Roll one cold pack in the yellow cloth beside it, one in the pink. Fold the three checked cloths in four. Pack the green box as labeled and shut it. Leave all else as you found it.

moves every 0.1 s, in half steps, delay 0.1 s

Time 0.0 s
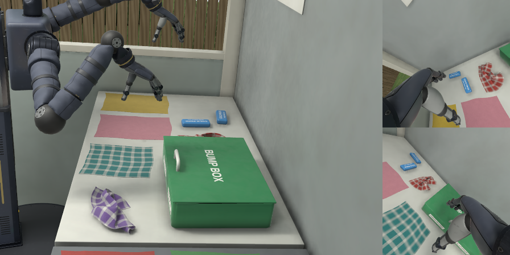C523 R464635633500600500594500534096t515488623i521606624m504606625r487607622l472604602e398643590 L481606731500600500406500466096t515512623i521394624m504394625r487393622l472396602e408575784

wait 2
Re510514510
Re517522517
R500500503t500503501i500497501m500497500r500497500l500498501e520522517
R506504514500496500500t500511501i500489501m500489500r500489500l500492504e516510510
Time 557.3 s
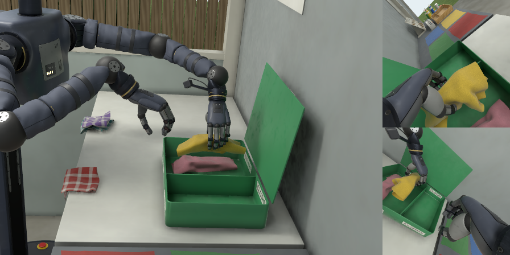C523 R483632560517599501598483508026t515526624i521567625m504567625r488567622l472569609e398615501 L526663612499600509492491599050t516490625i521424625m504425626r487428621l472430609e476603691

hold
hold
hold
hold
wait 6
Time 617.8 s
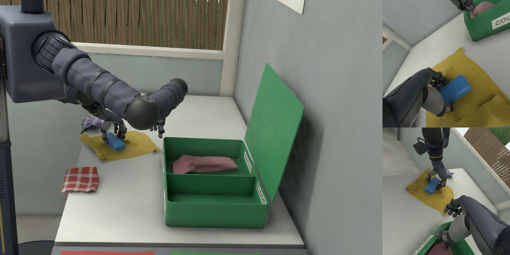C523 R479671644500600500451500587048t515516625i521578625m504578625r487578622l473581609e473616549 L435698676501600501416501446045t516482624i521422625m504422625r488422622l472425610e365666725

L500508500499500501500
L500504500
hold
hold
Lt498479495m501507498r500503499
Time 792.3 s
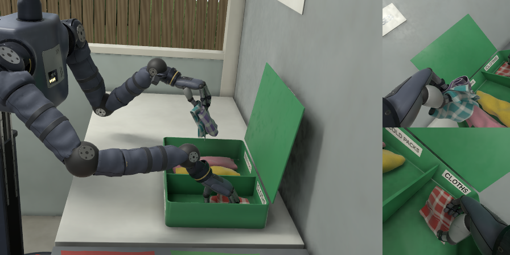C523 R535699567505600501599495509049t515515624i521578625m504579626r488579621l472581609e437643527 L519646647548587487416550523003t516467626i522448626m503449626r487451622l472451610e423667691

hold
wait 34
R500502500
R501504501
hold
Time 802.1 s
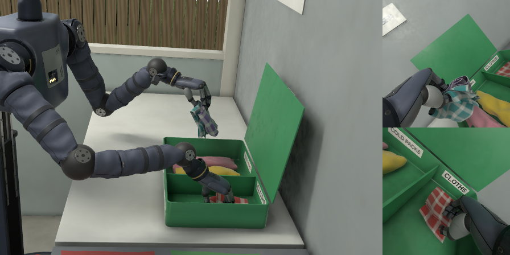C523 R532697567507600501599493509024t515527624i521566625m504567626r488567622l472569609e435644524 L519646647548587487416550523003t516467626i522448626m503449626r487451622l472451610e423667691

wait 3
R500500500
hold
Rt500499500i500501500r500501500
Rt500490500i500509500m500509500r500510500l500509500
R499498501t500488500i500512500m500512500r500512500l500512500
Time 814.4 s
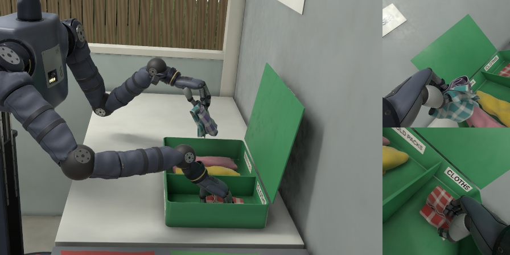C523 R531700567504600500600496509041t515519624i521575625m504576625r487572622l472577610e435645525 L519646647548587487416550523003t516467626i522448626m503449626r487451622l472451610e423667691

R508506500t500491499i500507499m500506500
R508504500m500504500r500504500
R510504499i500502500
R510504499t501501501r500498500l500499500
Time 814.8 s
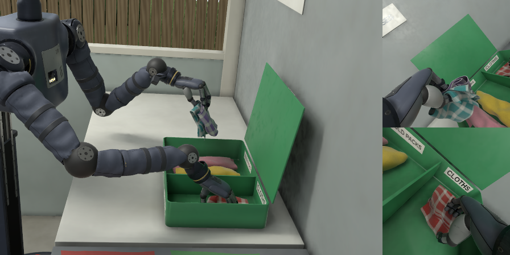C523 R533700567503600500600497509057t515510623i521583624m504582624r487580622l472582610e436644527 L519646647548587487416550523003t516467626i522448626m503449626r487451622l472451610e423667691

R510504499t501511501i500495501m500499501r500497500l500497500
R510504499t501519499i500491500m500496500
R508504500t501520498i500490500m500495500
R508504500i500492500m500495500r500497500l500497500
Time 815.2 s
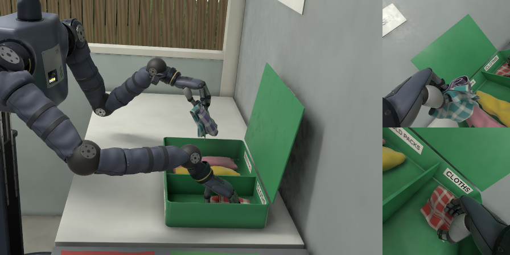C523 R535700567503600500600497509042t516522624i521578625m504579625r487577622l472580610e438643529 L519646647548587487416550523003t516467626i522448626m503449626r487451622l472451610e423667691

Rt500504499m500496500r500495500l500494500
Rt500499501i500496500m500497501r500494500l500493500
Rt499497501m500498500r500495500l500494500
Rt499497502r500496500
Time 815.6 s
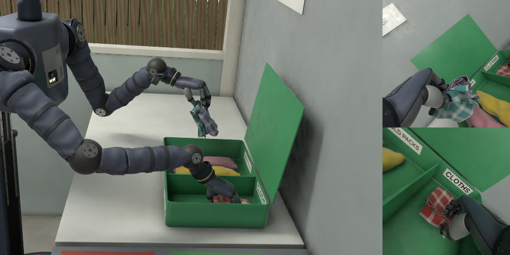C523 R536700567503600500600497509029t516529623i521573625m504574625r487572622l472573610e438642530 L519646647548587487416550523003t516467626i522448626m503449626r487451622l472451610e423667691

Rm500498500r500497500l500497500
Rt500498501
Rr500498500l500498500
Rm500499501r500498500
Rl500499500
hold
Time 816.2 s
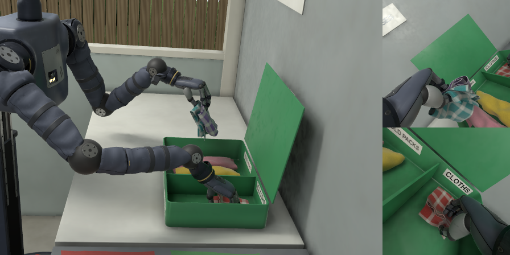C523 R536700567503600500600497509030t515527624i521572625m504572625r488567622l472569610e438642530 L519646647548587487416550522003t516467626i522448626m503449626r487451622l472451610e423667691

Ri500499500m500499500r500499500l500499500
hold
hold
hold
hold
hold
hold
hold
hold
Rt500499500
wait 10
R499502499
R499500499
R499496499
R499490499
R500484500
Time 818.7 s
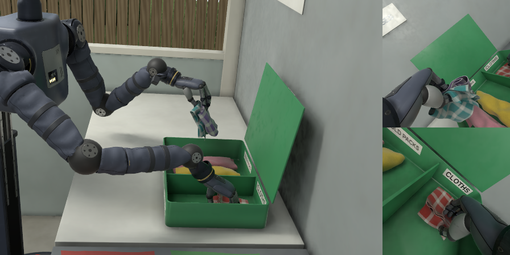C523 R536700567503600500600497509030t515526624i521571625m504571625r488566622l472568610e438642529 L519646647548587487416550523003t516467626i522448626m503449626r487451622l472451610e423667691

R500476500500500497500
R497468500500500494500t500490500i500507500m500507500r500509500l501511500
R493462499500500492500t500488500i500509500m500509500l501512500
R492458497501500490500r500509500l500512499
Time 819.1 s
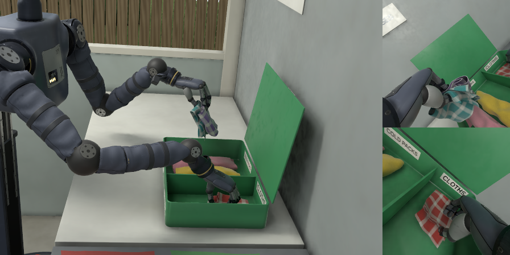C523 R535694567505600500599495509038t515522624i521574625m504574625r488570622l472574610e438642527 L519646647548587487416550523003t516467626i522448626m503449626r487451622l472451610e423667691

R490456499501500490500r500508500l500506499e489496469
R486452497501500487500e486496466
R482448496501500487500
R476446493501500487500
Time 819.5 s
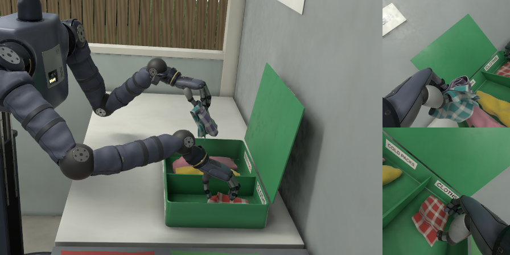C523 R533684567514599501599486509051t515514624i521580625m504580625r487579622l473582609e435642521 L519646647548587487416550523003t516467626i522448626m503449626r487451622l472451610e423667691

R472446492501500487500
R472446489501500487500
R473448490501500487500
R477458492
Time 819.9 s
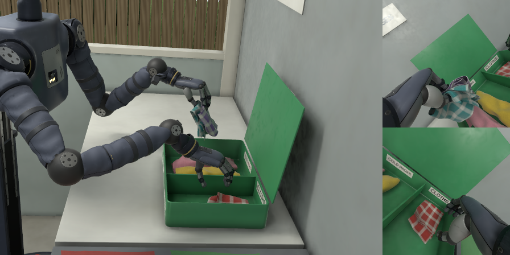C523 R528672564524597502597476508051t515514624i521580625m504580625r487580622l473582609e430642513 L519646647548587487416550523003t516467626i522448626m503449626r487451622l472451610e423667691

R483470494501500496500
R492484497
hold
R500500500
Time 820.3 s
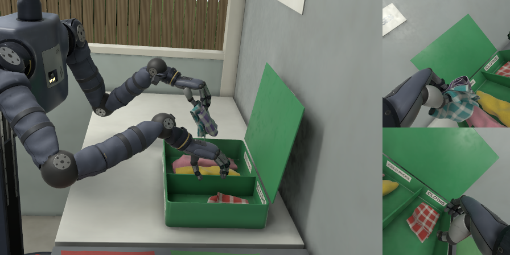C523 R525667563527596503596473508051t515514624i521580625m504580625r487580622l473582609e427642510 L519646647548587487416550523003t516467626i522448626m503449626r487451622l472451610e423667691

hold
hold
hold
hold
hold
R500500500499500499500
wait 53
R496492493 L501498493
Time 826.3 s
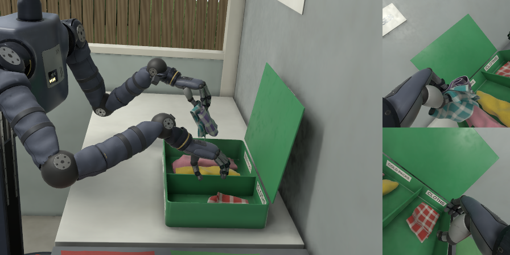C523 R525667563528596502596472508051t515514624i521580625m504580625r487580622l473582609e427642510 L519646647548587487416550523003t516467626i522448626m503449626r487451622l472451610e423667691

R492484486 L506498486500498500500
R487474476501504501500 L510498473
R484468470 L513498465500496500500
R480464463500506503500 L516496459500496500500
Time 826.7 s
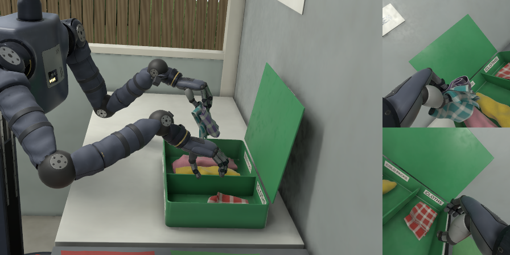C523 R523663560527596502596473506051t515514624i521580625m504580625r487580622l473582609e426641507 L521646643548587488416550522003t516467626i522448626m503449626r487451622l472451610e424667688

R476464462500506503500e487476467 L516496456500496500500
R475464463500506503500 L516498453500496500500
R473468462500504503500 L516498450500494500500
R472472460500506503500 L516498450500494500500e525494466
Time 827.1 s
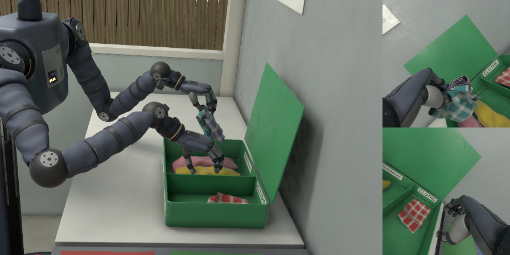C523 R518656552526597501597474503051t515514624i521580625m504580625r487580622l473582609e423636501 L524645634549587489415550519003t516467626i522448626m503449626r487451622l472451610e429667679

R472476460500506503500 L516498448500496500500e531488486
R470480462500504503500 L516500448500494500500e537482497
R466482460499504504500 L516500445500494500500e535482487
R463484458500504506500 L517498441499494499500e535480482
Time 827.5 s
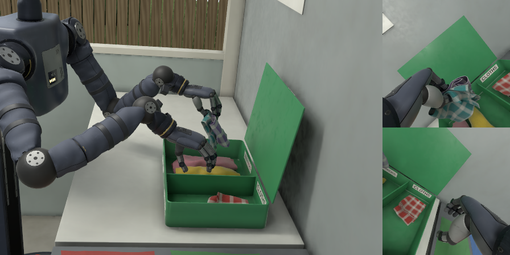C523 R512651543524597500597476499051t515514624i521580625m504580625r487580622l473582609e418633494 L528645623549587492414550515003t516467626i522448626m503449626r487451622l472451610e436665674

R462484453501504504500 L516498436499494499500e542474483
R460486455500504503500 L516500436500494500500e547468487
R459486456500504503500 L516502436500494500500e549464484
R460486460499504504500 L517500438500492500500e548462480
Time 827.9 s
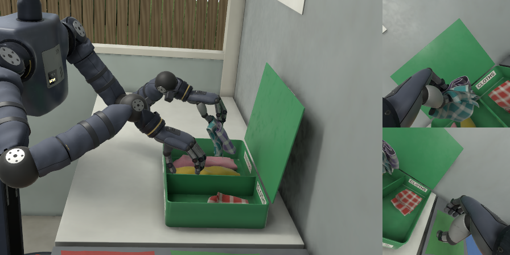C523 R503648534522598499598478496051t515514624i521580625m504580625r487580622l473582609e410630487 L532645609550587494414550511003t516467626i522448626m503449626r487451622l472451610e444660671

R462488462500504506500 L516500439500492500500e545460477
R463490463501504504500 L513500439500494500500e538462470
R466492466500504503500 L513502442500494500500e525474458
R469492472500504503500 L511502443500494500500
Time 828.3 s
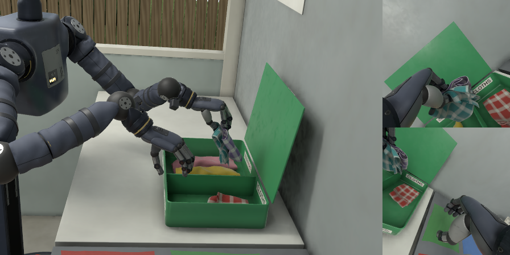C523 R495645526519598499598481493051t515514624i521580625m504580625r487580622l473582609e401625481 L535646596550587497414550507003t516467626i522448626m503449626r487451622l472451610e454651666

R472494477 L510504442500496500500
R475494480 L511506443499496499500
R473496482 L510510442499494499500
R475496483 L508514443500494500500e510474453
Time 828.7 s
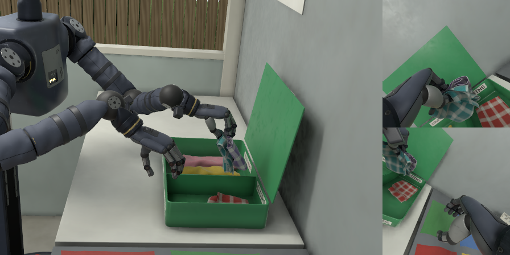C523 R489644521518598499598482492051t515514624i521580625m504580625r487580622l473582609e393621477 L538647584550587498414550503003t516467626i522448626m503449626r487451622l472451610e456648654

R477496486 L507516448500496500500e517468466
R483496489 L507518462500496500500e518470476
R489498492 L506522472500496500500e514476483
L503522486499496501500e511484494
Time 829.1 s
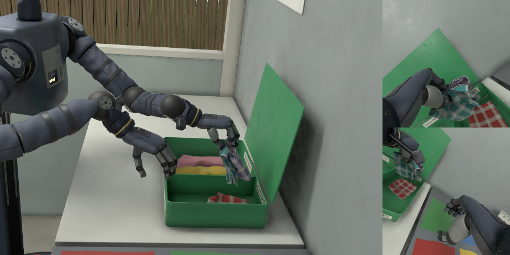C523 R485643518518598499598482492051t515514624i521580625m504580625r487580622l473582609e387616475 L539651574550587501413550500003t516467626i522448626m503449626r487451622l472451610e459642645

R499500499 L501524496e507492501
R499498499 L501526501e507492510
L499530501500500503500e508490511
L499532501e510492510
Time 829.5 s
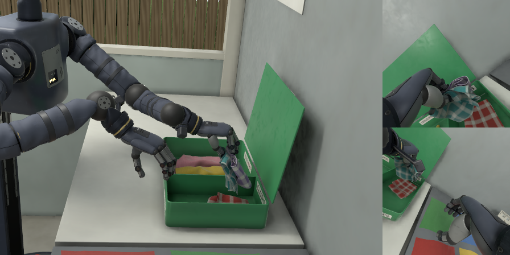C523 R485643517518598499598482492051t515514624i521580625m504580625r487580622l473582609e386615475 L540656573550587501413550498003t516467626i522448626m503449626r487451622l472451610e461640645

L500536500500500503500e503498506
R500500500 L501536501500500503500
L500534500
L499528499
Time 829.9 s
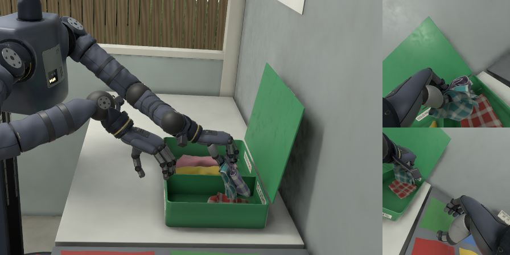C523 R485643517518598499598482492051t515514624i521580625m504580625r487580622l473582609e386615474 L540664573548588501412548498003t516467626i522448626m503449626r487451622l472451610e461639646

L499520499e503498503
L499510501
hold
L500500500500500503500
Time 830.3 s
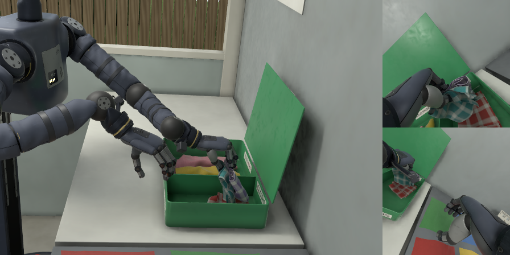C523 R484644517518598499598482492051t515514624i521580625m504580625r487580622l473582609e386615474 L540668573548588501412548498003t516467626i522448626m503449626r487451622l472451610e461640647

hold
hold
hold
hold
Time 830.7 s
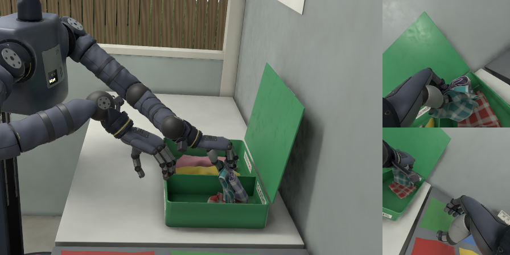C523 R484643517518598499598482492051t515514624i521580625m504580625r487580622l473582609e386615474 L540668573547588501412547498003t516467626i522448626m503449626r487451622l472451610e461639646

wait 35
L499504501
L497508500
L494516500
L493520499
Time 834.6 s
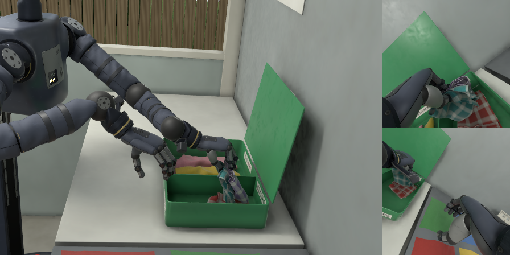C523 R484643517518598499598482492051t515514624i521580625m504580625r487580622l473582609e386615474 L539668573547588501412547498003t516467626i522448626m503449626r487451622l472451610e461640646

L492524500
L489522500
L486520500
L483518500499500501500
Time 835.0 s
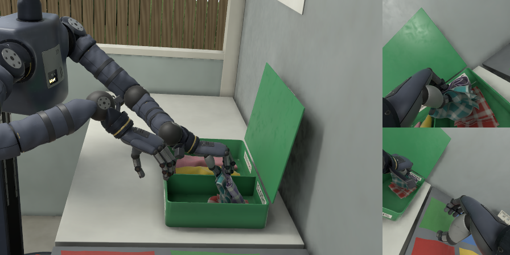C523 R484643517518598499598482492051t515514624i521580625m504580625r487580622l473582609e386615474 L538673573547588501412547498003t516467626i522448626m503449626r487451622l472451610e459642646

L479516499499500504500
L476512499500500506500
L476508499501500507500
L475508497500500508500
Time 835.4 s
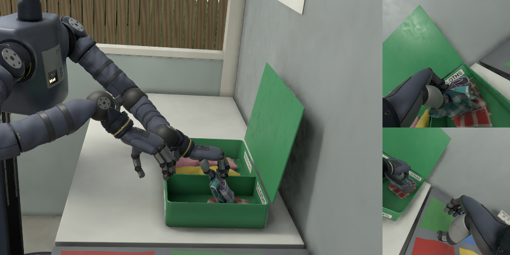C523 R484643517518598499598482492051t515514624i521580625m504580625r487580622l473582609e386615474 L533677572545589501411545498003t516467626i522448626m503449626r487451622l472451610e458644647

L475508497500500508500
L475506497500500508500
L476506499500500508500
L476508499499500510500e499502504
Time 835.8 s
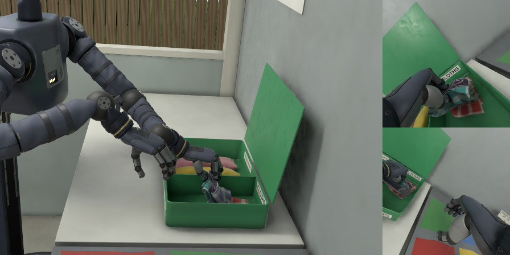C523 R484643517518598499598482492051t515514624i521580625m504580625r487580622l473582609e386615474 L528678572539592501408539498003t516467626i522448626m503449626r487451622l472451610e456646647

L477510500499500510500
L479510499501500510500
L479512499501500510500
L477514497500500511500
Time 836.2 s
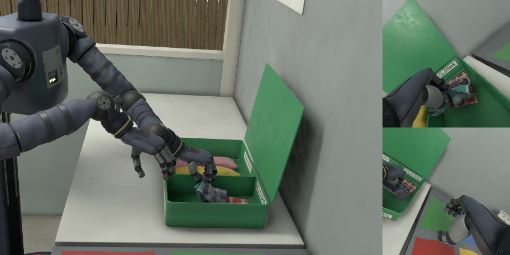C523 R484643517518598499598482492051t515514624i521580625m504580625r487580622l473582609e386615474 L523681572533594501406533498003t516467626i522448626m503449626r487451622l472451610e456647648

L479516499500500511500
L480516497499500510500
L482516499500500511500e500500500
L482516499500500514500e506494500
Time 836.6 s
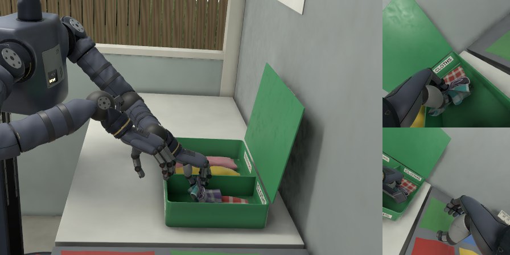C523 R484643517518598499598482492051t515514624i521580625m504580625r487580622l473582609e386615474 L518684571525597500403525498003t516467626i522448626m503449626r487451622l472451610e454648647

L483518500500500514500e507492501
L484520499500500514500e506494500
L484518499500500514500e506494500
L484518499500500514500e506492500
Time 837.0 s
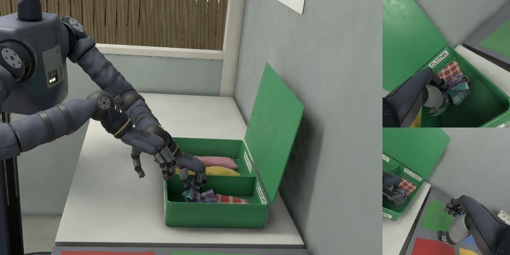C523 R484643517518598499598482492051t515514624i521580625m504580625r487580622l473582609e386615474 L514688571516599501401516498003t516467626i522448626m503449626r487451622l472451610e455647647

L487522499500500514500e506492500
L489522500499500513500e504494499
L490520499499500513500e504494499
L492520500500500511500e507492499
